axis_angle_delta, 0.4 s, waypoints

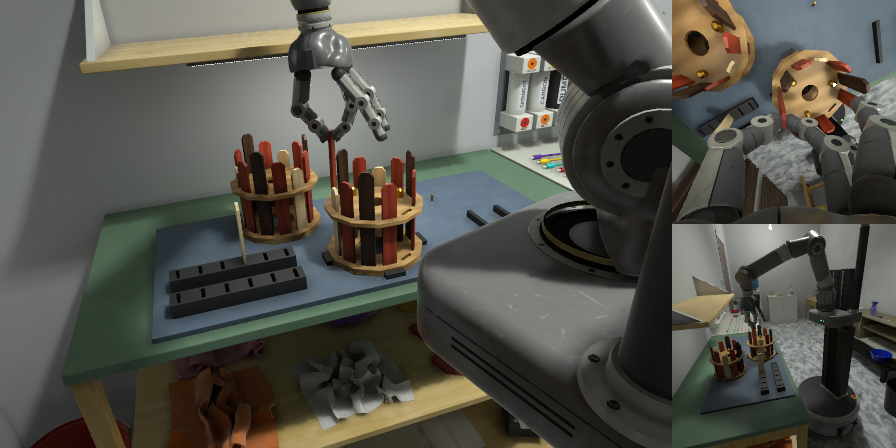R 607 -31 267, -6 -6 -100, -72 -69 8, 0, tips 0 -13 175, 30 95 176, 0 10 177, -30 98 175. Base. Camera -137 426 521, 76 -46 -46, -55 -84 -6

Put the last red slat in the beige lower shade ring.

position: 0.2 0.1 -6.0; rotation: 0.24 0.95 0.17 0.3; gripper: 0.0; thumb: 0.0 1.1 -0.5; index: 0.0 0.0 0.0; middle: 0.0 -1.8 -0.8; ring: 0.0 0.0 0.0
